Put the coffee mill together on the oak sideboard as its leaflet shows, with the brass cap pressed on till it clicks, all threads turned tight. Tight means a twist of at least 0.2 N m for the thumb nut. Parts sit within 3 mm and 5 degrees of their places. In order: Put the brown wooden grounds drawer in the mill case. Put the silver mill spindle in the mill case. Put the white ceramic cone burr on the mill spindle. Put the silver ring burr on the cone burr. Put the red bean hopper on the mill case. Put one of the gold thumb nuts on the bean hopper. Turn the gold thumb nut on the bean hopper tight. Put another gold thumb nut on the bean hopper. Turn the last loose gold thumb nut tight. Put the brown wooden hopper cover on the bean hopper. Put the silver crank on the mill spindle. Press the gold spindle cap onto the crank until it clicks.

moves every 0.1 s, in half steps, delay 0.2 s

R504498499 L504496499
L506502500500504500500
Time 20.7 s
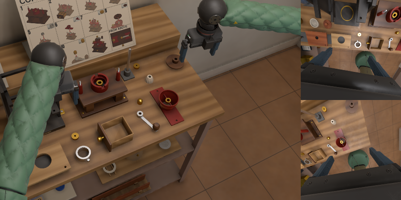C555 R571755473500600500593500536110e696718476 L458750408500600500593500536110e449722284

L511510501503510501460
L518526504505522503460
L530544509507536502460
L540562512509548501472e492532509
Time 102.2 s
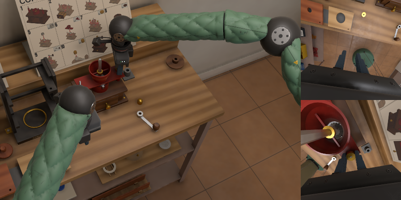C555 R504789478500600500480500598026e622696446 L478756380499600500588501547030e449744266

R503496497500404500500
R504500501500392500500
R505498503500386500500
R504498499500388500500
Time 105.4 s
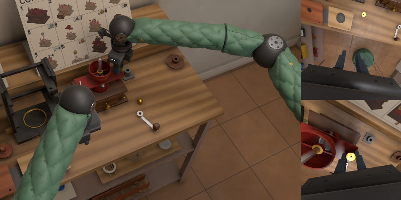C555 R503788478500600500542500591026e630730464 L478756380499600500588501547030e449744266

R503496497500614500500e481492487
R503496495500612500500
R503496495500614500500
R501496496500612500500
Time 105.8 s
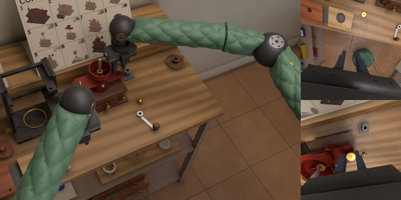C555 R504788478500600500595500531026e630726463 L478756380499600500588501547030e449744266

R501496496500612500500
R501496496500612500500
R501496496500612500500e480490486
R501496496501612502500
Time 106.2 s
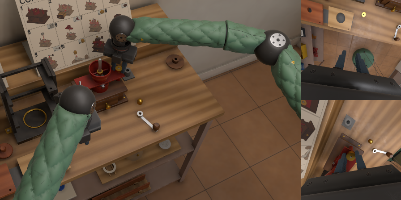C555 R504788478500600500588500452026e630723462 L478756380499600500588501547030e449744266

R501496496501614502500
R501496496501614502500
R499496496500612500500e479488482
R499496496500614500500
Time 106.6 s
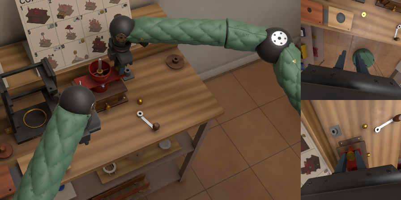C555 R504788478500600500527500404026e630719461 L478756380499600500588500547030e449744265

R499496496501614502500
R499494498501612502500
R499494498501614502500
R499494498501614502500
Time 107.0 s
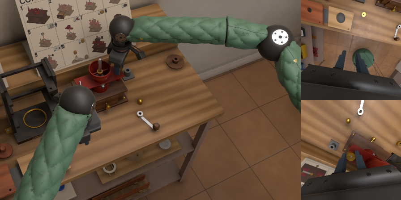C555 R504789478500600500450500413026e628714458 L478756380499600500588500547030e449744265

R499494498500614500500e473484477
R499494498500612500500
R501494497502612499500
R501494497502614499500
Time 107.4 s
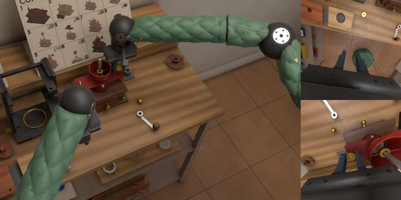C555 R504789478500600499403500476026e627708455 L478756380499600500588501547030e449744265

R501494497501614502500
R501494497501612502500
R501494497500612500500
R501494497500612500500e466484469
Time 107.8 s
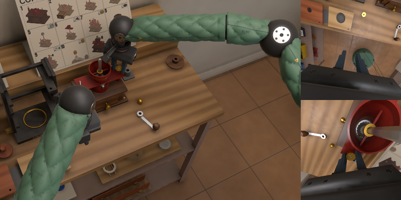C555 R504789478500600500416500554026e625702452 L478756380499600500588500547030e449744266

R501494497500604500500
R501494497500568500500
hold
hold
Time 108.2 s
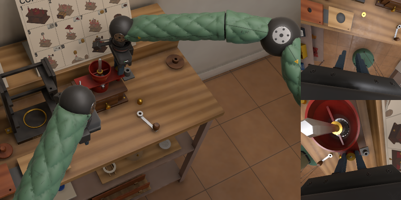C555 R503789478500600500476500597026e622696447 L478756380499600500588501547030e449744266

hold
R503494497500484500510
R503496497500466500508
R503496497500432500500
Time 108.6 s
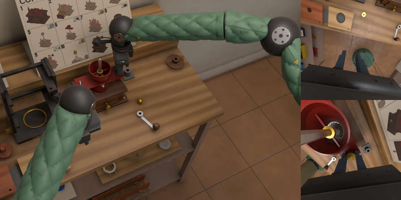C555 R503789478500600500480500598026e622696447 L478756380499600500588501547030e449744266

R504496499500404500500
R503498501500390500500
R503498501500390500500
R503498497500388500500
